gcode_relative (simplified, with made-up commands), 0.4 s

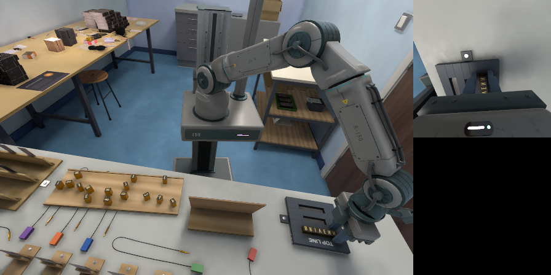R 582 322 834, 1 1 -100, 98 -20 1, 25. Base. Camera 793 -91 1381, -74 8 -66, 6 100 6

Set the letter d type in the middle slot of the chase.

G91 G1 X-8.2 Y-8.8 Z17.9 A0.0 B0.0 C-1.7 S25.2
